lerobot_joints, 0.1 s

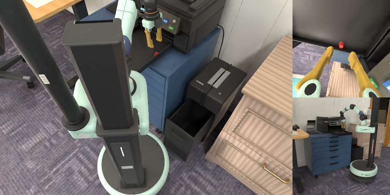R joints 20 43 79 -8 62 -61, 373 -148 759, -10 -10 -99, 70 -71 0, 45. Torso joints 563. Camera -398 -83 1388, 58 -1 -81, -5 -100 -2
{"j1.pos": 20.5, "j2.pos": 43.0, "j3.pos": 78.8, "j4.pos": -8.5, "j5.pos": 61.8, "j6.pos": -61.0, "grip.pos": 45, "t1.pos": 562.5}

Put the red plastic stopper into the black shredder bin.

{"j1.pos": 20.4, "j2.pos": 42.3, "j3.pos": 78.3, "j4.pos": -8.4, "j5.pos": 63.0, "j6.pos": -61.2, "grip.pos": 45, "t1.pos": 536.5}
